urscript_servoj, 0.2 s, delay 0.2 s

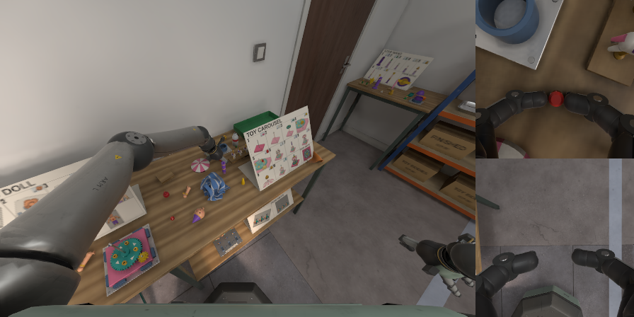R joints 97 122 -116 128 -60 -38 -127, 268 -600 75, 25 -37 -89, -82 -57 0, 32, tips 0 -25 129, 23 103 129, 0 24 131, -23 100 131. L joints 84 9 -125 45 -34 12 -168, 773 97 4, 38 -21 -90, -60 -79 -7, 15, tips 0 18 129, 23 -102 129, 0 -15 131, -23 -102 129. Torso joints 749. Base. Head 0 46. Camera 134 -2 676, 69 0 -72, 0 -100 0
servoj([1.6937, 2.1261, -2.0283, 2.2318, -1.0424, -0.6582, -2.2187]) # right
rq_move(191) # right
set_thumb([0.000, -0.025, 0.129]) # right
set_index([0.023, 0.103, 0.129]) # right
set_middle([0.000, 0.024, 0.131]) # right
set_ring([-0.023, 0.100, 0.131]) # right
servoj([1.4602, 0.1495, -2.1764, 0.7778, -0.5888, 0.2013, -2.9297]) # left
rq_move(224) # left
set_thumb([0.000, 0.018, 0.129]) # left
set_index([0.023, -0.102, 0.129]) # left
set_middle([0.000, -0.015, 0.131]) # left
set_ring([-0.023, -0.102, 0.129]) # left
set_torso([0.749])
set_base([0.000, 0.000, 0.0000])
set_head([0.0001, 0.8016])

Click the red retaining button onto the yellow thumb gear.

rq_move(190) # right
set_thumb([0.000, -0.026, 0.129]) # right
set_index([0.023, 0.102, 0.129]) # right
set_ring([-0.023, 0.103, 0.129]) # right
servoj([1.4600, 0.1489, -2.1766, 0.7768, -0.5889, 0.2018, -2.9297]) # left
rq_move(255) # left
set_thumb([0.000, 0.015, 0.127]) # left
set_index([0.023, -0.101, 0.130]) # left
set_middle([0.000, -0.007, 0.128]) # left
set_ring([-0.023, -0.100, 0.131]) # left
set_base([0.000, 0.000, -0.0004])
